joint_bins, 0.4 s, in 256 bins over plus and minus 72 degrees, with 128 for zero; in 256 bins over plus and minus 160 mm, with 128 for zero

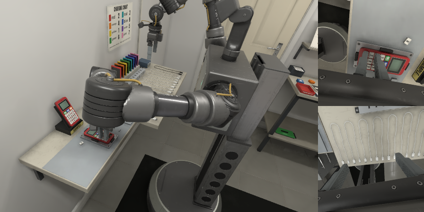R joints 162 12 -147 120 -30 47 -173, 422 -178 276, 0 0 -100, 0 -100 0, 110. L joints 109 39 -116 112 -72 8 65, 491 286 41, 0 0 -100, 99 -11 0, 17. Torso joints 673. Base. Camera 208 790 645, 10 -80 -59, -97 -22 14

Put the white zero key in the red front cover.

128 128 128 128 128 128 128 255 130 126 124 117 130 132 155 48 128 128 128 128
